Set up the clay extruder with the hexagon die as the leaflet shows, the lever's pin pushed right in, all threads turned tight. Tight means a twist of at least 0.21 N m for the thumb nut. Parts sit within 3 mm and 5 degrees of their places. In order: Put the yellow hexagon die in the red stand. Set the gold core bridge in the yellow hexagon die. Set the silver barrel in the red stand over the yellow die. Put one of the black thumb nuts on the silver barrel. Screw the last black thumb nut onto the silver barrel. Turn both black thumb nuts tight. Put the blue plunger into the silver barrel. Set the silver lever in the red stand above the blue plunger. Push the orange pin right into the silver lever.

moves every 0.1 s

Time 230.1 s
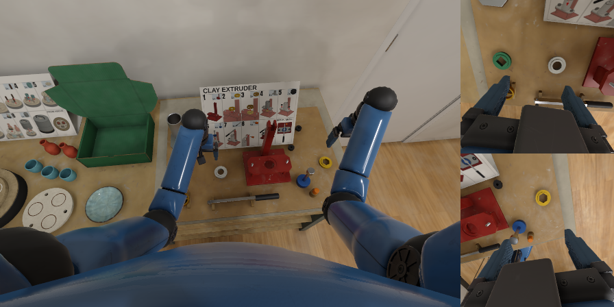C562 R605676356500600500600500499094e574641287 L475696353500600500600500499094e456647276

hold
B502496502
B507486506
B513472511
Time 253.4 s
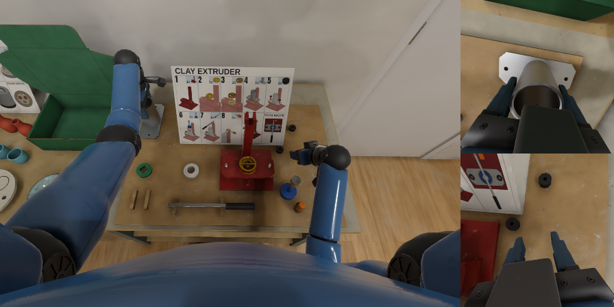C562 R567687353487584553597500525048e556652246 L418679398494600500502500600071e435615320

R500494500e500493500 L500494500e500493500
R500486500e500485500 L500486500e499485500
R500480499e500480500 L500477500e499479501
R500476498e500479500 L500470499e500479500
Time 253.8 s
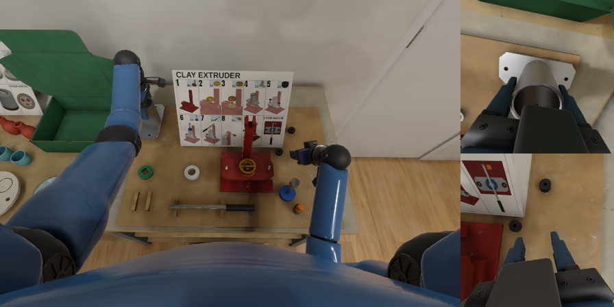C562 R567686353487584553597500525048e557652245 L418680398495600500502500600071e436615319

R501474498e500479501 L500469499e500479500
R501475499e500479501 L500473499e500479500
R500478500e500479501 L500477499e500479500
R500480500e500479500 L500478500e500479500
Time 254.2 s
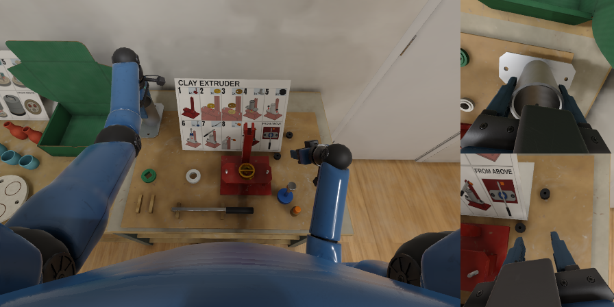C562 R567685353487584553597500525048e557652246 L417678398495600500502500600071e435616319

R500481500e500480500 L501479500e500479500
R500479499e500480500 L501477500e500479500
R500479499e500480500 L501477499e500479500
R500479499e500479500 L500476499e500479500
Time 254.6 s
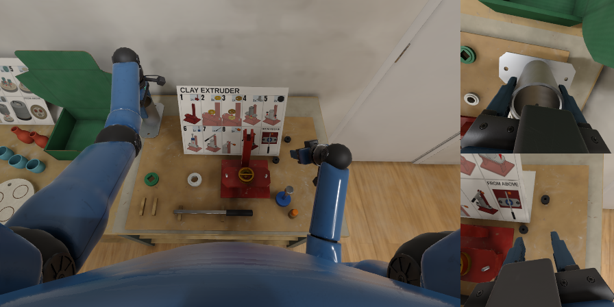C562 R567685353487584553597500525048e557651246 L418678398495600500502500600071e436614319

R500480499e500479500 L500478499e500479500
R501480499e500479500 L500479500e500479500
R501483499e500479499 L500482499e500479500
R500489499e500484499 L500487499e500483500
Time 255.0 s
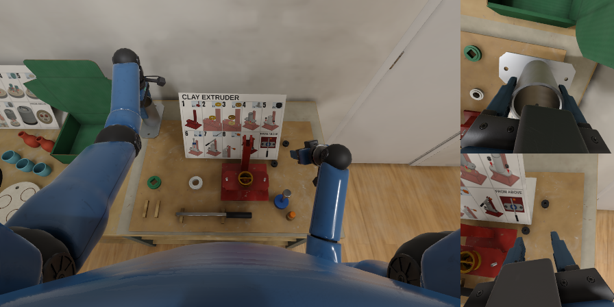C562 R567686353487584553597500525048e557652246 L418679398495600500502500600071e436616319

hold
hold
L501497500
hold
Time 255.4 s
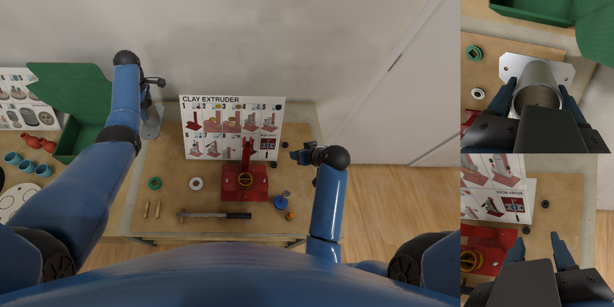C562 R567687353487584553597500525048e556652246 L418680398495600500502500600071e436616319

hold
L504494488500504500500
L508491475500509500500
L513494461501513500500
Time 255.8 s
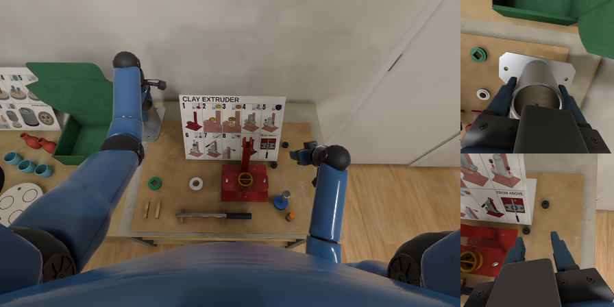C562 R567687353487584553597500525048e557652245 L419678393495600500509500600071e437622313

L517497453501516500500
L520501449500517500500
L522502451500517500500
L524503452501518500500
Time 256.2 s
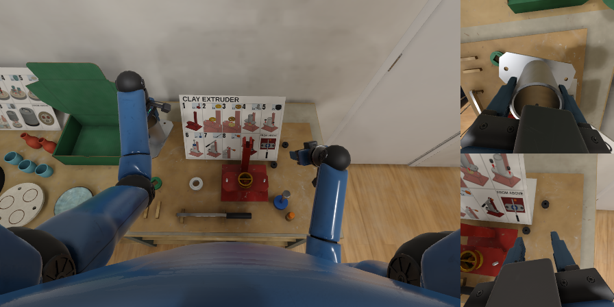C562 R567687353487584553597500525048e556652246 L428679373495600503533498594071e442639294

L526503454501518500500
L528503455502517500500
L531503456502517500500
L535502458502517500500
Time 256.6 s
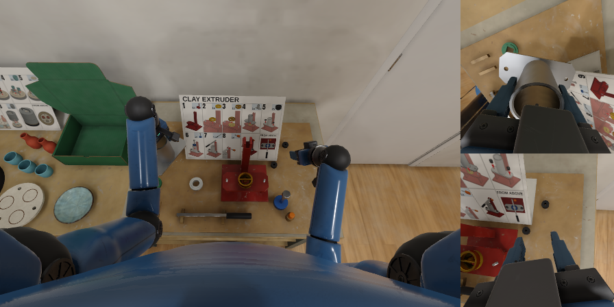C562 R567687353487584553597500525048e556652245 L440681353496600508557496582071e447649273

L537501461502517500500
L540500465503517500500
L543500469503516500500
L547499473502516500500
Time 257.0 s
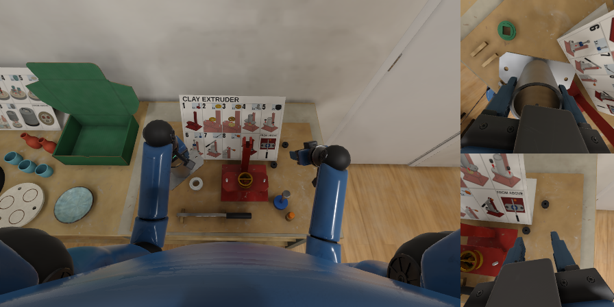C562 R567687353487584553597500525048e556652246 L457681338498599513576493565071e450652256

L549499477502517500500
L551499482501517500500
L553498486500517500500
L553498492499517500500
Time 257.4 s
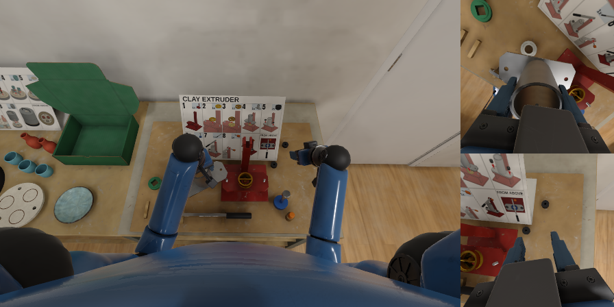C562 R567687353487584553597500525048e556652246 L479681329501599514590493544071e451652252

L554498498499518501500
L554498503498518502500
L554499507497518502500
L551501511496517502500
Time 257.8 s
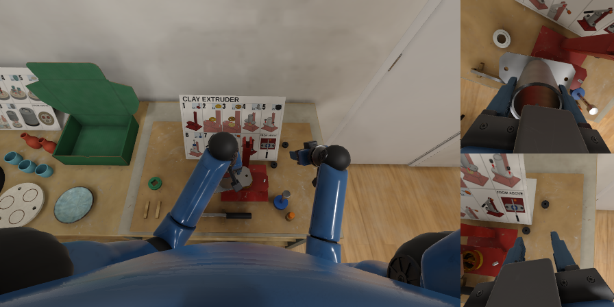C562 R567687353487584553597500525048e556652246 L502681330502599511598496518071e459651262

L546503512496516502500
L533505510497512502500
L520507507498507501500
L509505503
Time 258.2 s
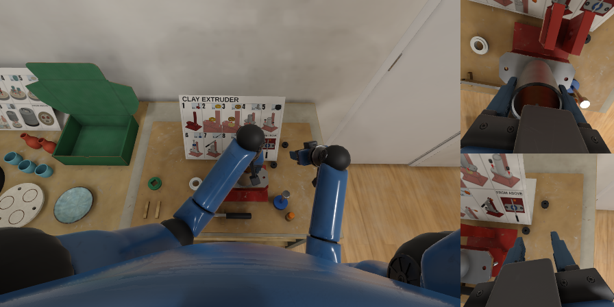C562 R567687353487584553597500525048e556652245 L516684334500600506600500501071e468647271

L503500501500501500500
hold
hold
L500504500
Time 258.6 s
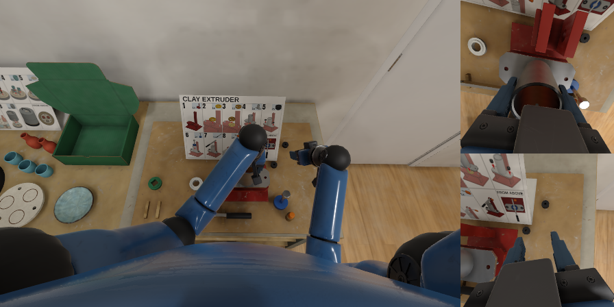C562 R567687353487584553597500525048e556652246 L517685335500600505600500499071e469647272

L500510500
L500513499
L500511499
L500510499
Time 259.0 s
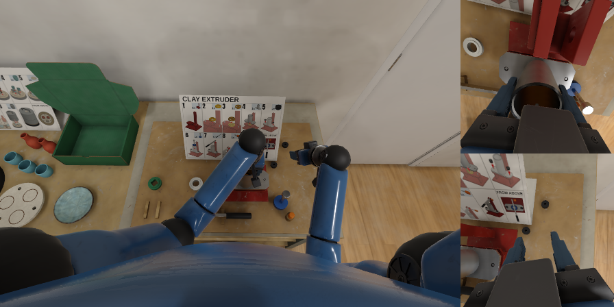C562 R567687353487584553597500525048e556652246 L517691335500600505600500500071e468647271

L500509499
L500505500
hold
hold
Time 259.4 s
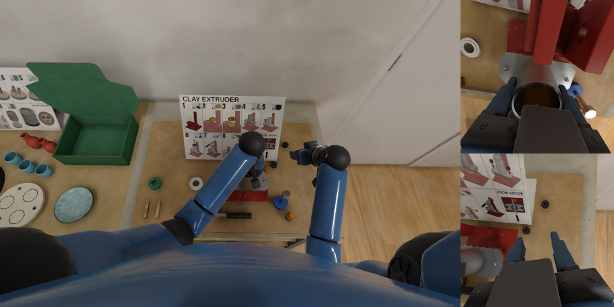C562 R567687353487584553597500525048e556652246 L517693335500600505600500499071e467647271

R500500500 L500498500
hold
hold
hold
L500500499500500500510
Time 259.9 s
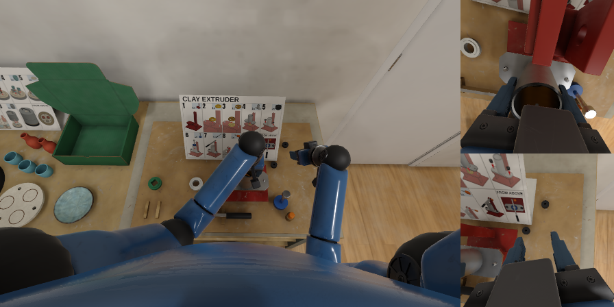C562 R567687353487584553597500525048e556652246 L517693335500600505600500499071e468647270

L500500499500500500509
hold
hold
hold
